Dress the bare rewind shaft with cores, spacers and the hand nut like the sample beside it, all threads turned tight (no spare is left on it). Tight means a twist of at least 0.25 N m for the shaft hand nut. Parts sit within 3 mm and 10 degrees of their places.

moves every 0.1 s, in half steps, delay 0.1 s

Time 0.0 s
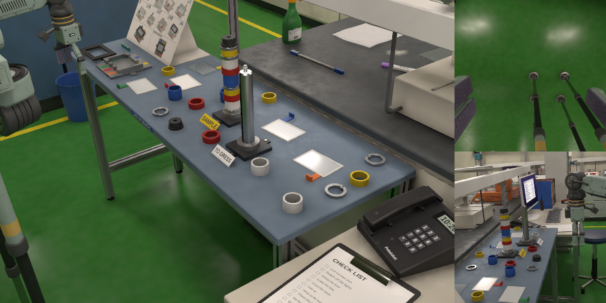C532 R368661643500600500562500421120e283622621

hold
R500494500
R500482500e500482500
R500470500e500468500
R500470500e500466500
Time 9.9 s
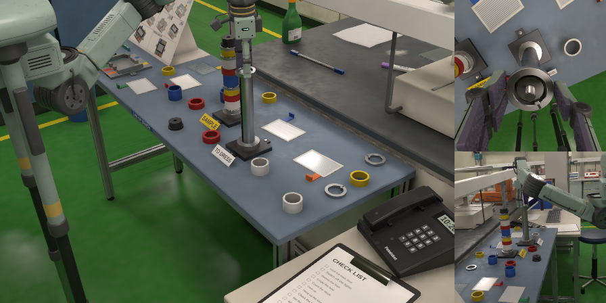C532 R502645586501600500509500400055e431608636

R496536501502500467500e469536548
R494538502503500456500e462548557
R496538500503500452500e462560557
R496540500503498452500e460556552
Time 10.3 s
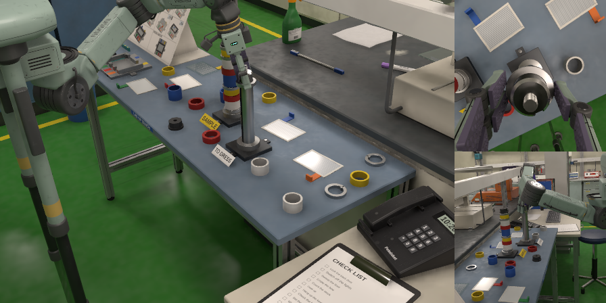C532 R502653586527596503509500400055e424615646

R496542501503500452500e451546546
R496540501503500452500e450536538
R496546501504500454500e455538534
R496560500502500471500e476538522
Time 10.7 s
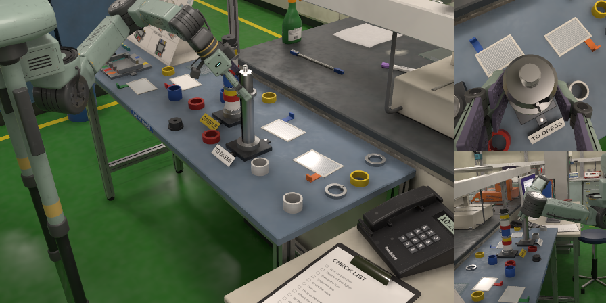C532 R500663586563577506510500400056e412627657

R498576501e490528512
R501588502e501522504
R500594500500500504500
R500590500
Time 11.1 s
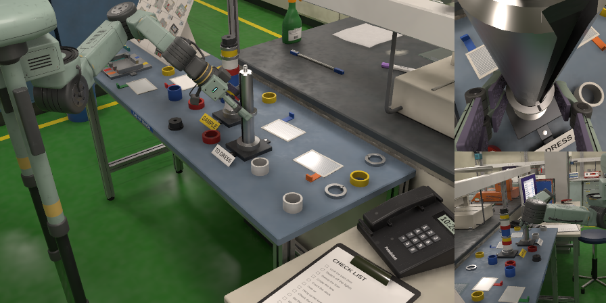C532 R500681586566575506510500400055e412633659

R500580500
R500558500
R500536500500500500516
R500516500
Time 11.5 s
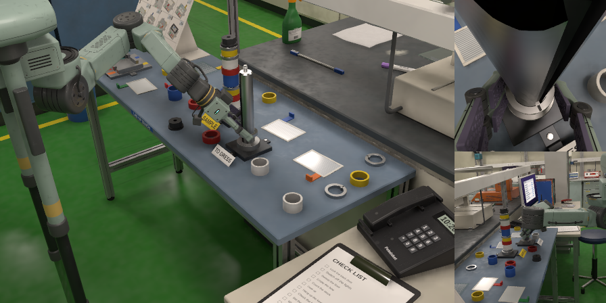C532 R500694586565575506510500400055e414639659

hold
hold
hold
hold
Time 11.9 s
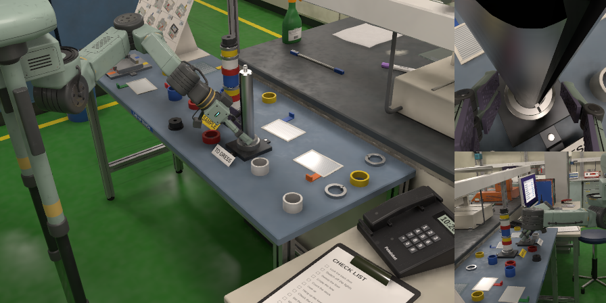C532 R500695586565575506510500400071e414640659

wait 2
R487486499500500506500
R471470498499500513500
R454454492498500524500e492460497
R445446485498500535500e504452488
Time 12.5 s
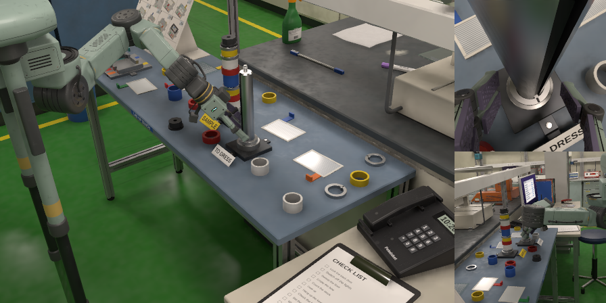C532 R496690585560580506510500400071e413637659

R453452467496500546500e534452472
R467464448495500555500
R493474426495500555500
R519482409496500551500
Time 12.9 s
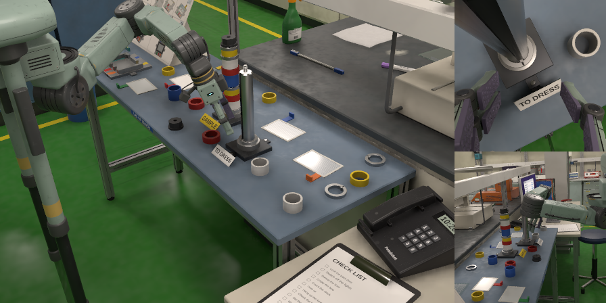C532 R487681577530595503510500400071e419627654

R544494402497500537500
R559502403497500525500
R566510409499500513500
R569514412499500509500
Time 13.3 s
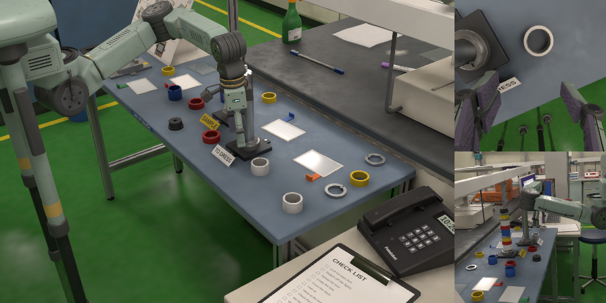C532 R499680554504600501510500401071e447625629

R570518409498500505500
R567520410499500503500
R565524411
R566528409
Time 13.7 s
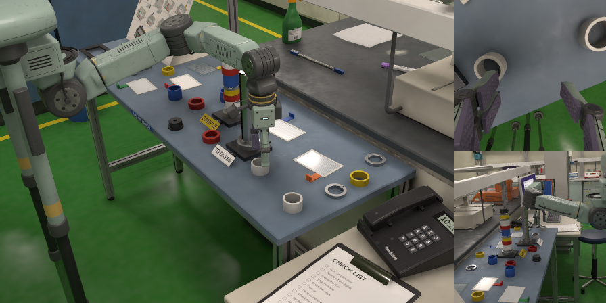C532 R514684535499600500510500400071e460629607

R563528412
R557526420
R545520438
R529514459
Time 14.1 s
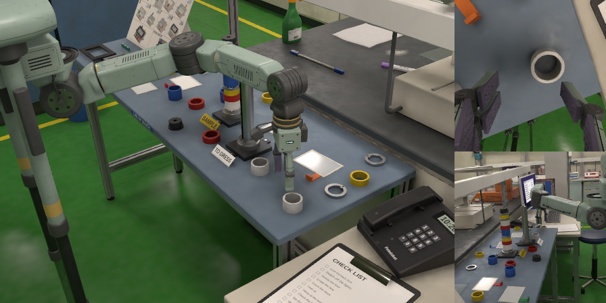C532 R525689519499600500510500400071e465633589

R516506481
R507504495499498498500
hold
hold
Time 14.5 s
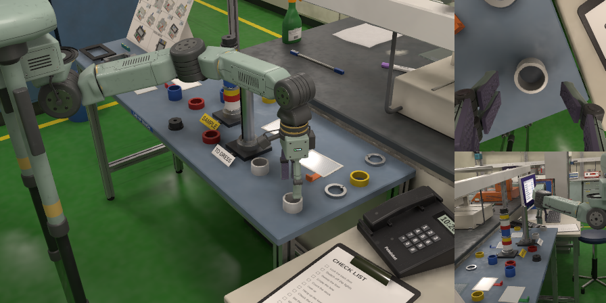C532 R527690515500600500511500401071e466635582

R500514500
R499530498
R499540498
R499542498
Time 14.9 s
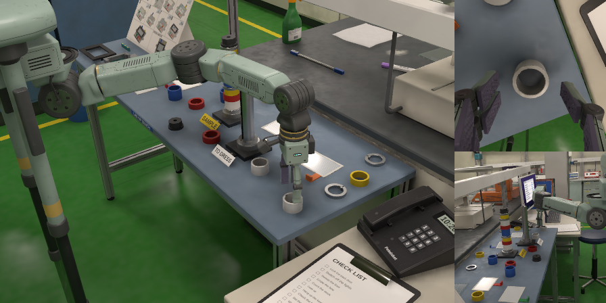C532 R527695515500600500511500401071e467636582

R500534500
R500524500
R501510502
hold
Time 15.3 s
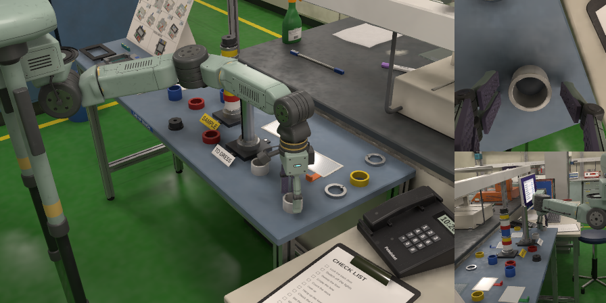C532 R527701515500600500511500401071e467640583

R500500500
R500500500500500500475
hold
hold
hold
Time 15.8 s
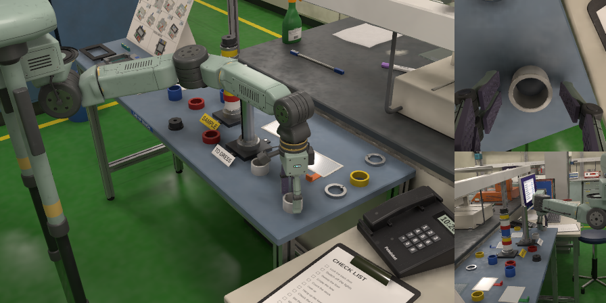C532 R527701515500600500511500401067e467640583

hold
hold
hold
hold
R498478501
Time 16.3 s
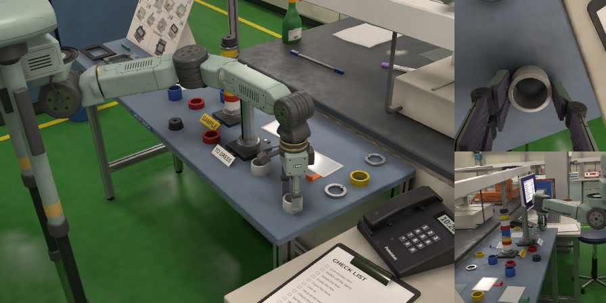C532 R527701515500600500511500401048e467640583

R497452508
R492432529
R485422551
R479418568
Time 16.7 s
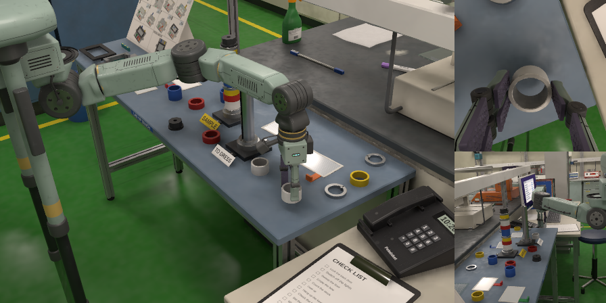C532 R526690519500600500511500401048e465633589

R475418576
R476416582
R475418580
R475418580
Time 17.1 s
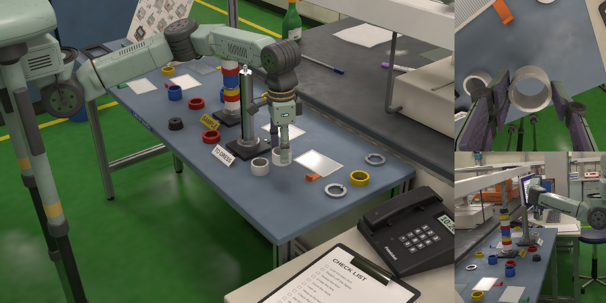C532 R521674534501600500511500401048e461626601

R475416580501498502500
R475416580
R476416582
R475416580500498500500
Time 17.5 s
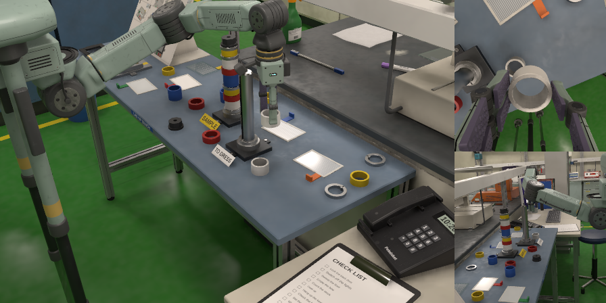C532 R515654553500600500512500401048e451615616

R474418578
R470422584501498502500
R467432587
R465454582501498502500
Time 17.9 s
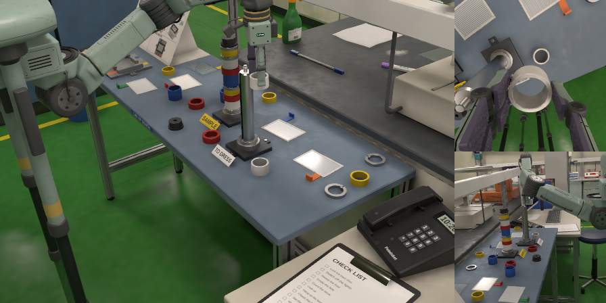C532 R509637571500600499513499401048e442608625

R465474571
R472492549
R480500533
R490504519500498500500
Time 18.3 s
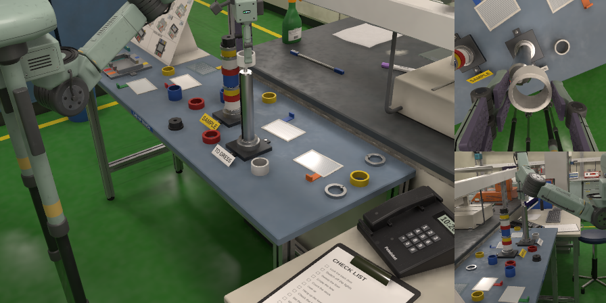C532 R502632584500600499514499401048e434608633

R493504509
R496502506
hold
hold
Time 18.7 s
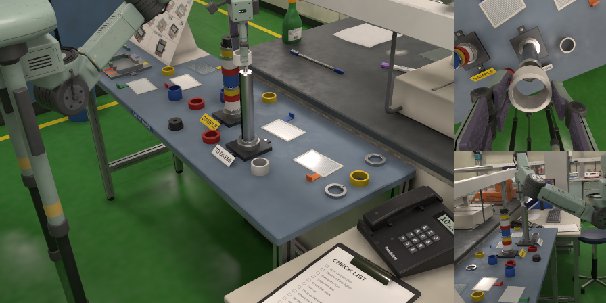C532 R501632586500600499515499401048e433608634

hold
R508516499503500501500
R513532501
R511536500
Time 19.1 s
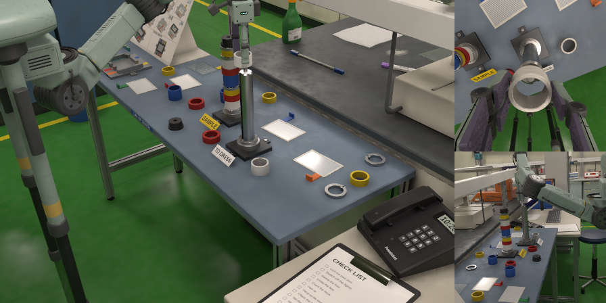C532 R502635586500600500515500401048e434609634

R504532500
R500530500
R501534502500500496500
R498542501501500480500
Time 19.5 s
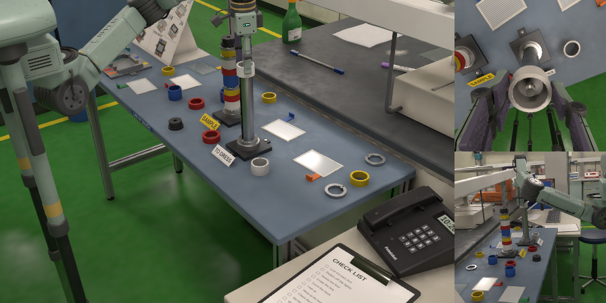C532 R503642586500600501514501401048e434612636

R496548501504500464500
R496550501506500455500e442514554
R496552501507500450500
R496552501506500448500
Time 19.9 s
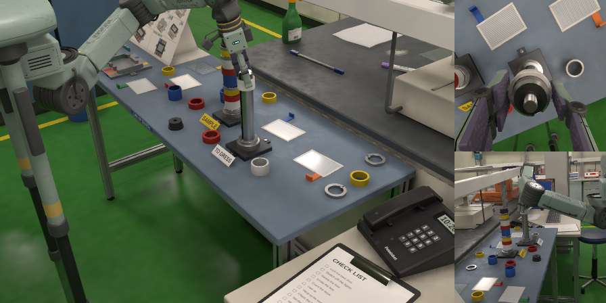C532 R502654586531595505515501401048e423617648

R496554501506500448500
R496558501506500453500
R498566501506500459500
R498582501503500475500
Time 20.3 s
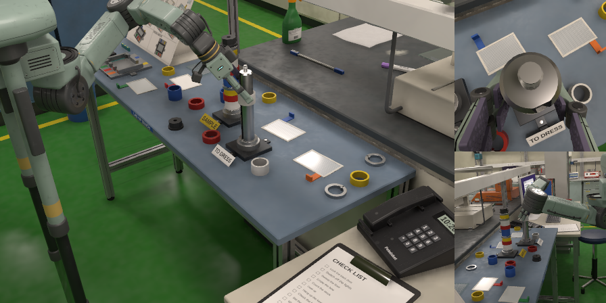C532 R501665586559580509515501401048e415621654

R498596501e506552515
R500596500499500498500
R500586500
R500562500
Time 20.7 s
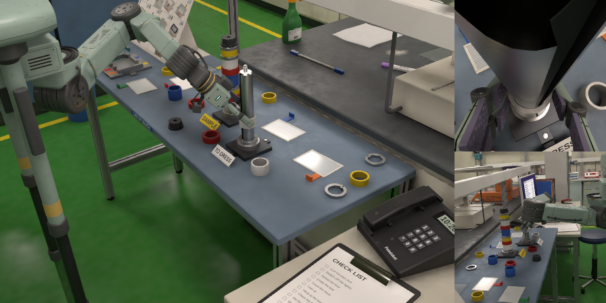C532 R501686586565575510515500401048e415633658

R500538500500500500524
R500516500
hold
R500500500
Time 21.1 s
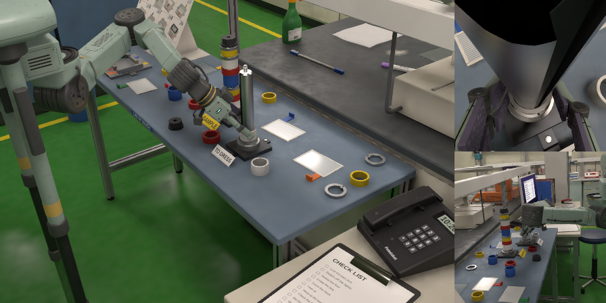C532 R501691586565575510515500401059e416636658

hold
hold
hold
hold
R485484499498500507500
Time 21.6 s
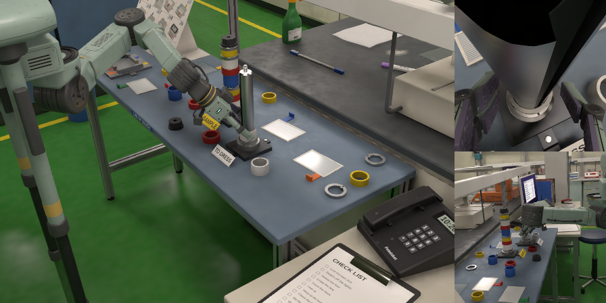C532 R501692586565575510515500401072e416636658

R468468499498500516500
R450462504495492527500
R438468511493482539500
R439494525489468545500
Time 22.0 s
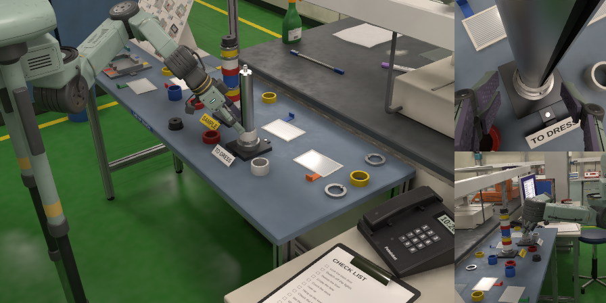C532 R493685586554584510519500402072e413630658

R445522542484456549500
R454536554480450548500
R457534555477448547500
R463524548477442536500
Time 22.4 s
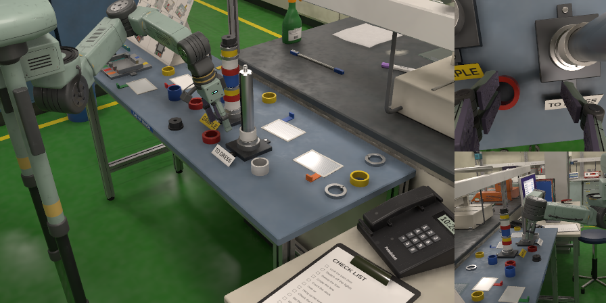C532 R482689595518598509549499413072e412628658

R467516538480438527500
R472510523489444515500e480512510
R481508507496458506500
R492506501500476500500
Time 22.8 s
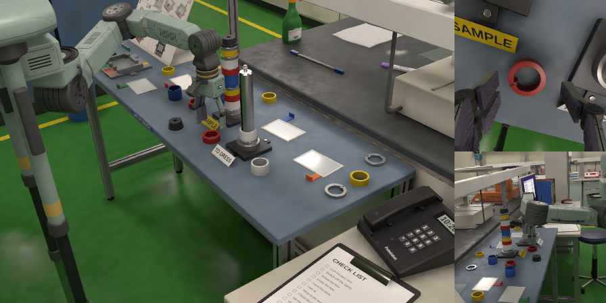C532 R475693602500600500582500443072e406632661

R497502499
R500500500500500500500
hold
R500502500500504500500
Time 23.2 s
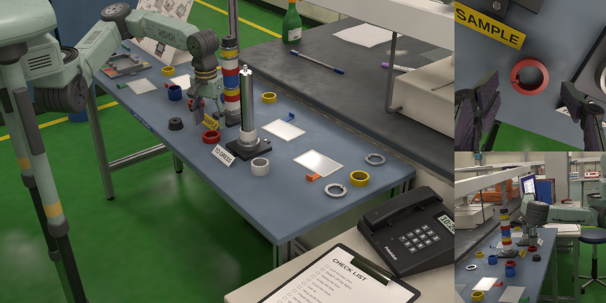C532 R474693602500600500584500446072e406632661

R500508500500514500500
R500518500500526500500
R500530500500530500500
R500538500500526500500
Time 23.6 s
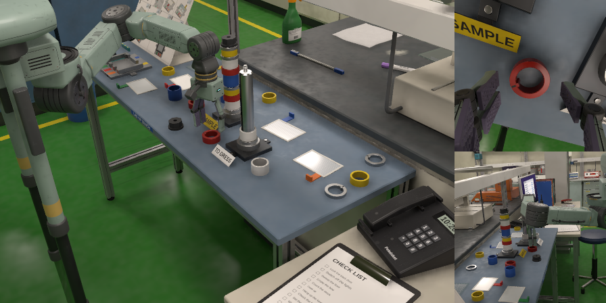C532 R474696602500600500576500435072e406634661

R500534500500516500500
R500526500
R500514500
hold
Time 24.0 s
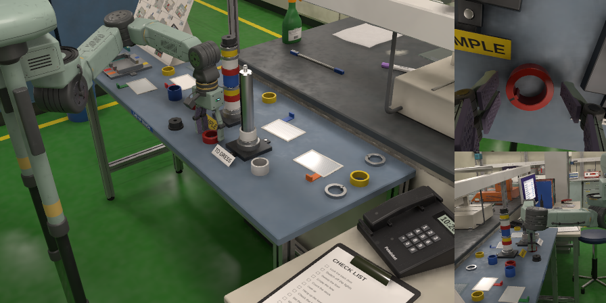C532 R474702602500600500570500428072e406638662

hold
R500500500500500500481
hold
hold
hold
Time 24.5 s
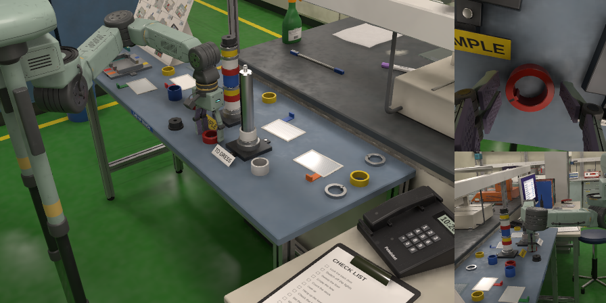C532 R474702602500600500570500428064e406638662

hold
hold
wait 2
R500474500500498500500
R503446501500494500500
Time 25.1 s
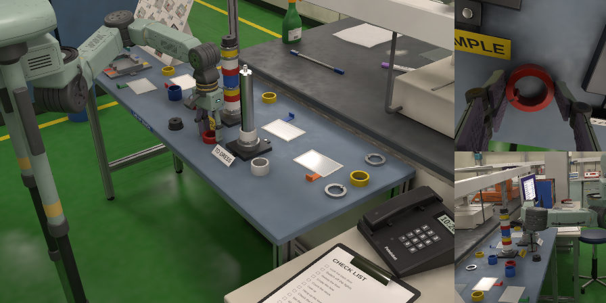C532 R474702602500600500570500428055e406638662

R513418499500482500500
R523400498500468500500
R531390497500456500500
R535384497500448500500
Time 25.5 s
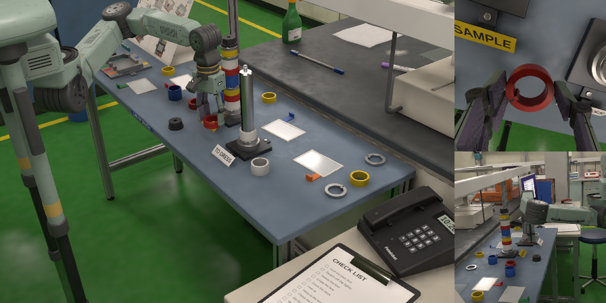C532 R478683602500600500581500441055e408626659

R537382497500446500500
R537380497500448500500
R536384495500452500500
R536384488500458500500e532450456
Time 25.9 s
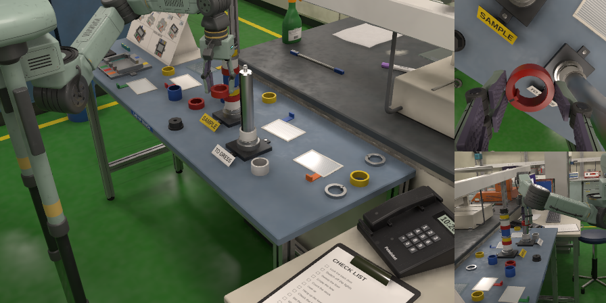C532 R485661601500600500596500473055e412615653

R537386473500472500500e548466452
R538398460500484500500e554466445
R544434447500482500500
R549470438502476499500
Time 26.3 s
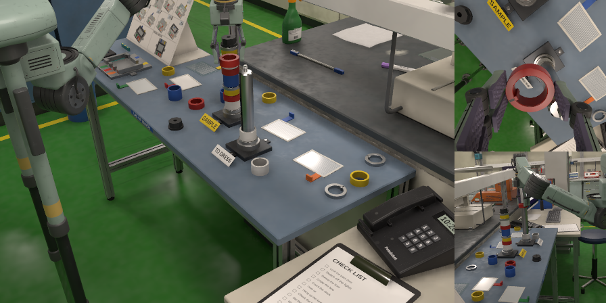C532 R493637596500600499600500495055e421605642

R544496451502478499500e548500458
R529504470500482500500e541518478
R516506485499488498500e526516490
R509504490499494498500
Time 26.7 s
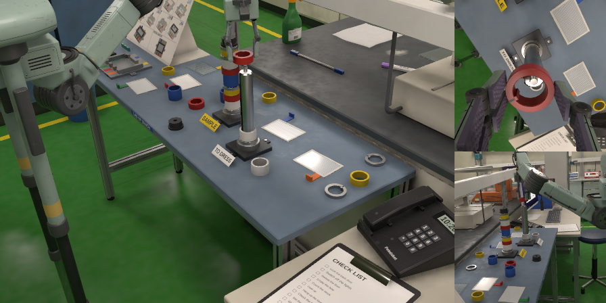C532 R501633586499600500599501511055e431604633

hold
hold
hold
hold
